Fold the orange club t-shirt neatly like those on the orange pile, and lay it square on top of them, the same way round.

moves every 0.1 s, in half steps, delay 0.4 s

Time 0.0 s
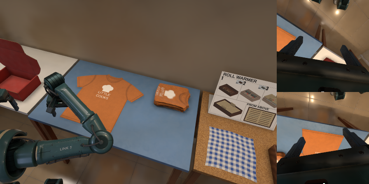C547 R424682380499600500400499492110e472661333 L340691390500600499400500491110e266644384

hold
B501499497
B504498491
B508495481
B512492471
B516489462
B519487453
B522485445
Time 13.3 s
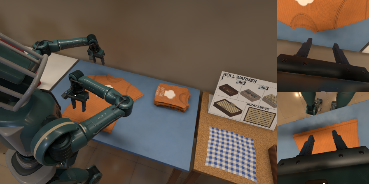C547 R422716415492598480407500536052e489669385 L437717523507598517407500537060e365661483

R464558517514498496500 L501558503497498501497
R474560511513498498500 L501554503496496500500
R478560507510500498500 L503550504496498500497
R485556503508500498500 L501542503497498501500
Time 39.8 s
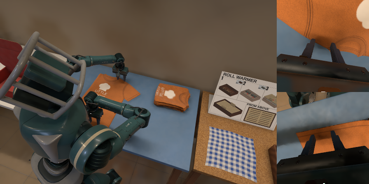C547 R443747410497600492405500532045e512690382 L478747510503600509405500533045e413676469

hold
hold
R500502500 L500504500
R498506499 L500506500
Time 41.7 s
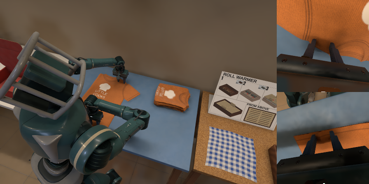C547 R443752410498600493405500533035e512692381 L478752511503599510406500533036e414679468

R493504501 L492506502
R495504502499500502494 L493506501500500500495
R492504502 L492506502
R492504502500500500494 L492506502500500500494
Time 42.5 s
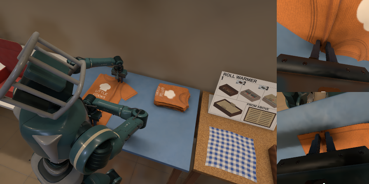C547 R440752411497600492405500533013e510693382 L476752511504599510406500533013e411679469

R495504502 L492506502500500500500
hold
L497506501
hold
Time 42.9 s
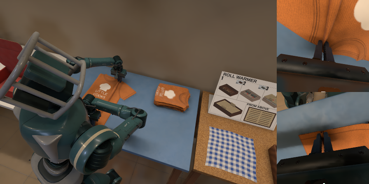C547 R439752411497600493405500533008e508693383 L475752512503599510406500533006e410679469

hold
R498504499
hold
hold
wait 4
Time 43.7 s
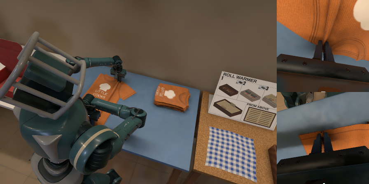C547 R439752411497600493406500533008e508693383 L474752512504599510406500533006e410679470

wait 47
R498494499499500502500 L495496502
R496486500 L494486503501500503500
R493478501500500504495 L493476505502500505495
R492474502502500505500 L494470503502500505500
R491472504501500507500 L489466503502500508500
R486470504500500509500 L486466506502498508500
R482468504499498511500 L480464508504500509500
R478468507498498512500e496502503 L475464509503500511500
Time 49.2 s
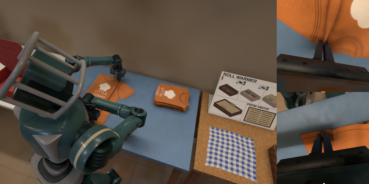C547 R438749411496600492405499533007e508692384 L473750513502599511406498533004e409677470

R476468510498500512500e494504503 L472464510503500511500
R475468509498500512500 L470464509504500514500
R473466508499498515500 L467462512504500514500
R470466509499498515500 L467460512505500512500
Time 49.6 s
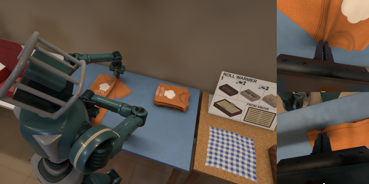C547 R435743412490599492406493532003e509690384 L470742514496599513406492532004e408673471

R469466511499500515500 L467462512505500512500
R469466511499500515500 L467462512507500513500
R469466511499498515500 L464464513506500514500
R468466510497498514500 L464462513507500513500
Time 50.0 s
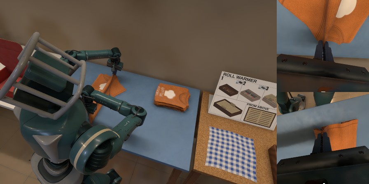C547 R430736414480598491407484532003e507691385 L464734516487598516407483532004e405669473

R468468510497498514500 L464464513505500512500
R469470511500498513500 L464464513504500509500
R469472511501498512500 L465468511504500509500
R469470511500500509500 L466468513505500507500
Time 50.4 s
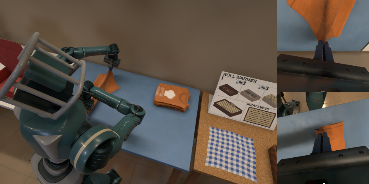C547 R423728416470595490409474531003e505690387 L457726518479596520409473531004e402664474

R469472511501500507500 L467470512503502506500
R472474510500500509500 L467470512503502506500
R473476508500498509500 L469472511503500506500
R473478508501498507500 L471474512505500507500
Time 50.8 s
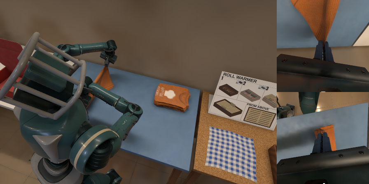C547 R417722419461591488411466530003e501690389 L449719521472593523411466530004e397660475

R475480509501500507500 L472478510503500506500
R477482508499500506500 L473480508503500506500
R481484506499500506500 L477482508
R484486505500498504500 L481484506503500504500
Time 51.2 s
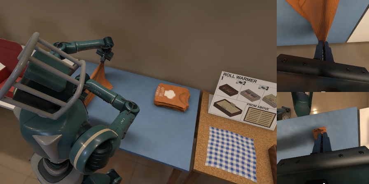C547 R410716421456589488413461530003e497688391 L442713523469591526413461530004e393657475

R489492503 L489490503
hold
hold
hold
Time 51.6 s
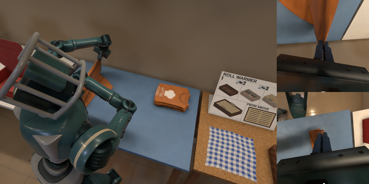C547 R405712422452587488415457530003e493687393 L437708525465589528414457529004e389655475

hold
hold
hold
hold
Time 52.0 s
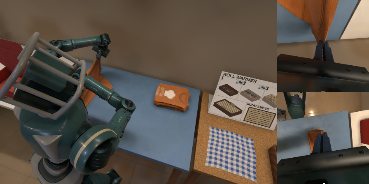C547 R404711423451586487415456529003e492687393 L435707526464589529415456529004e388655475

hold
hold
hold
hold
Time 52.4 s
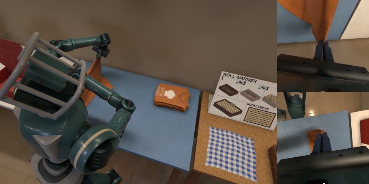C547 R404711423451587487415456529003e492687393 L435707526464589529415456529004e388655475

hold
hold
R505502498 L505502498
R512506495 L514506496
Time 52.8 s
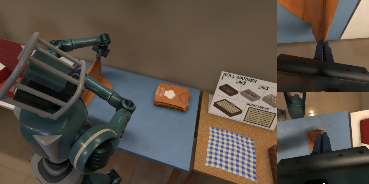C547 R404711423451587487415456529003e492687393 L435707526464589529415456529004e388655475

R516508495502502501500 L519508494
R517508493 L520510492
R517510493e515514490 L520510492
R517512493e513514489 L522512493
R520512492e516512488 L523514494
R520514492501500498500 L524516493
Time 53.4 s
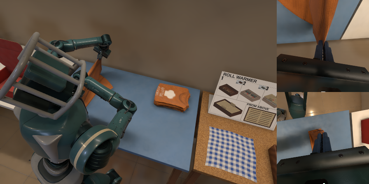C547 R406712422451587488415456529003e495688392 L438708525464589529415456529004e390655475

R520518492 L523518492
R520520492503502499500 L523520492
R519522494504502497500 L523524492
R519522494504502497500 L522526493
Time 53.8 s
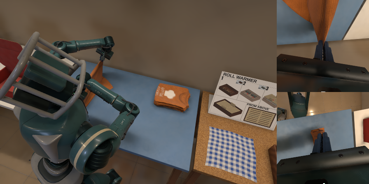C547 R410714421451586489415456529003e498690390 L442710523464589529415456529004e395656475

R519524494 L520530492501502498500
R518528492504502497500 L520530492499502497500
R518528492 L523530492
R517528493504502497500 L522532493
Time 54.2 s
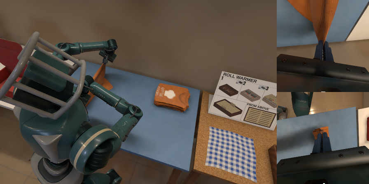C547 R414719419452587491415457529003e502692387 L447715522464589529415456529004e399658474

R519528494502502496500 L522532493501500498500
R519528494502502496500 L522532493
R517528493502502496500 L523532492500500496500
R517530493505502496500 L523532492
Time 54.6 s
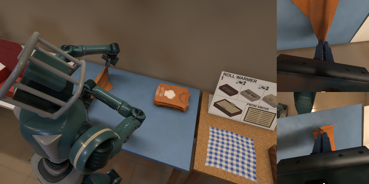C547 R418724418454589494414458529003e506694384 L451721520465589528415457530004e403661474

R519528494 L520532492500500496500
R520526492502500496500 L522532493
R520526492503502495500 L522530493500502496500
R520524492503502495500 L523530492
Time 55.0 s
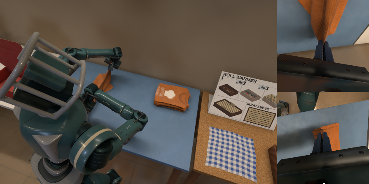C547 R422730417456590496414459530003e509696381 L456728519467590529414459529004e407665472

R522524493503502495500 L523528492500500496500
R523524492501502494500 L525528491500500496500
R522522493501502494500 L524524493501500494500
R520520492503500495500 L523522492500502496500
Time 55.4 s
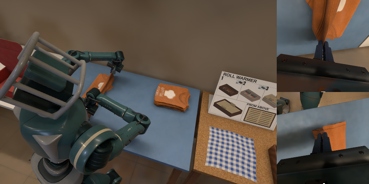C547 R426736415459591498413461530003e512698377 L461735517469591529413461530004e411668471

R520518492502500496500 L523522492500502496500
R520518492502502496500 L523522492500500496500
R519518494 L522520493500500496500
R517516493499500497500 L519518494
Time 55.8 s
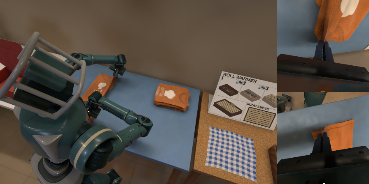C547 R431741414463593500412465531003e515699375 L466740515472592529412464530004e414672469

R516514495499500497500 L517516493502502496500
R514514494500500496500 L517516493
R512512495 L516514495499500497500
R512510495 L514512496499500497500
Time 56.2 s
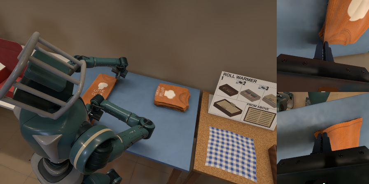C547 R435745412465594502411467531003e518700372 L470745514475593529411467530004e418674467

R508506498 L508506498
hold
hold
hold
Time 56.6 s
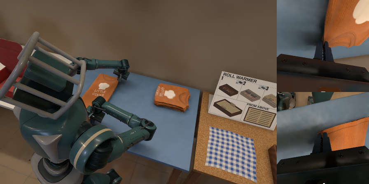C547 R438748411468595502410469531003e519700370 L474748512477593529410468531004e421676465

hold
hold
R500500500500500500510 L500500500500500500510
hold
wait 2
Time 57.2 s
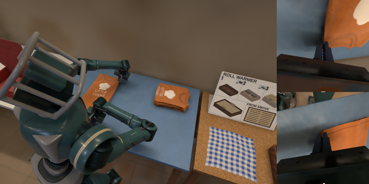C547 R439749411468595502410469531003e520700369 L475749512478593529410469531004e422677464

R500500500500500500515 L500500500500500500514
R503498499499500497500 L503498499
R508494498500500496510 L508496498499500497509
R514490496498500495500e502496501 L514490496498500492500
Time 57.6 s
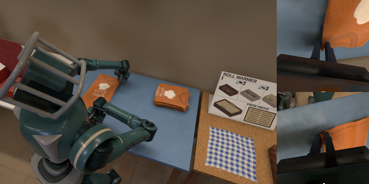C547 R439749411468595502410469531013e520700369 L475749512478593529410469531014e422677464

R516486495498500492504 L516486495495500488504
R516480495496500491500 L514478494496500486500
R516474495498500492500 L514472496496500486500
R514474496498504495500 L509472496497496489500
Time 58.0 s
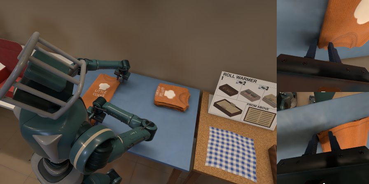C547 R440748410469595501410470531032e520699369 L476749512479593529410470531032e422677464

R511480497499506497500 L502478496497492494503
R509482500498510499500 L498482495497490496500
R510480503499512502504 L494480494497488496500
R512480504499512502500 L492478494496488495500
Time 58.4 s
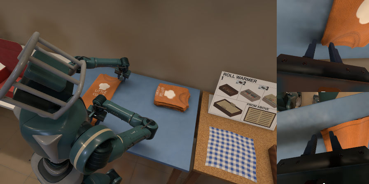C547 R443744409475597500408476532036e521697370 L479744511488596527408479532036e419674467

R513480505499514502503 L490478493497488494503
R511480508499514502500 L489480492497486494500
R510482510499516502500 L485480490497484494500
R510484512498520504500 L482480486496480495500
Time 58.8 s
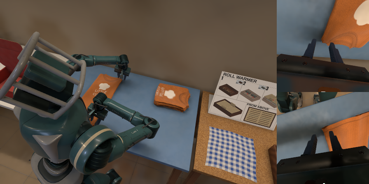C547 R445739409475597501410477538038e523695370 L479740510490597524405483526039e416672468

R510484515495524504503 L478482486497476496503
R511486522495526504500 L469484486499472497500
R511488526494528506500 L459484483499470497500
R508492520495520504500 L466490487499478497500
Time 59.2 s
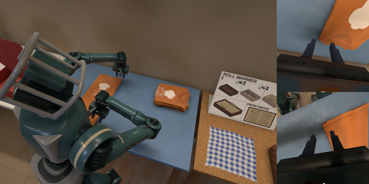C547 R448735411474597503415476547041e525693369 L476736508492598521402488516042e411670470

R502496508 L485496494498490499500
R501498503500502500500
R500500500
R500500500500502500503 L498500499500500500503
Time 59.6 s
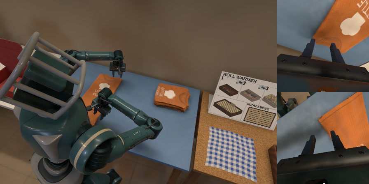C547 R450732415471596505427475563044e525693368 L470732504491598518400491497045e404668473

R504496514499510502500 L478496490498490499500
R511492531495524504504 L450490483499476497500
R516490542494532508500 L431486477500466496500
R516490547494534508506 L424486473497464496503
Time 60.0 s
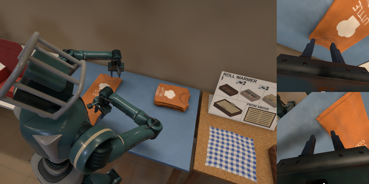C547 R451732416471595505429475566044e525693368 L468731504490598517401491492045e402668474

R517490550494536508500 L425488471497464496500
R516492551494536508500 L426490472497464496500
R517494550494534508500 L431494472499462497500
R515498549492534507500 L440498473498462499500
